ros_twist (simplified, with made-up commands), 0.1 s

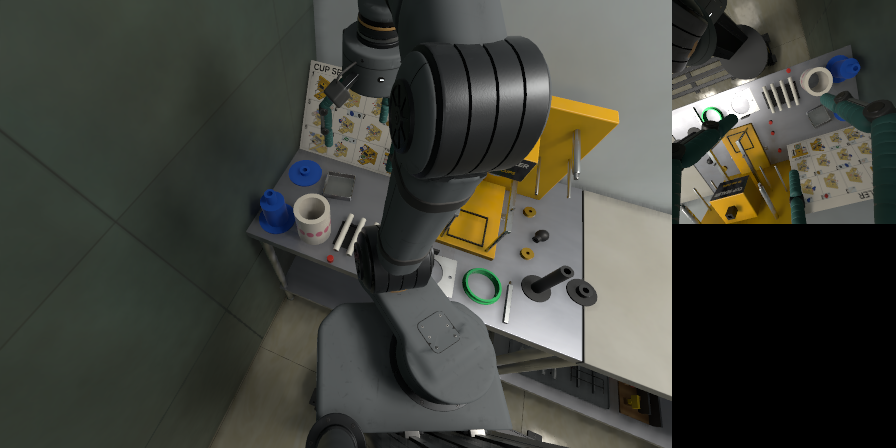R 420 101 426, 0 0 -100, 0 100 0, 128. Base. Head -1 60. Camera 6 167 842, 50 -1 -87, -2 -100 0

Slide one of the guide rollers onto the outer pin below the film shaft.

twist: {linear: {x: 0.010, y: -0.002, z: -0.024}, angular: {x: 0.00, y: -0.01, z: -0.08}}
gripper: {position: 0.088}
cmd_vel: {linear: {x: 0.000, y: 0.000}, angular: {z: 0.00}}
head: {pan: 0.00, tilt: 0.00}
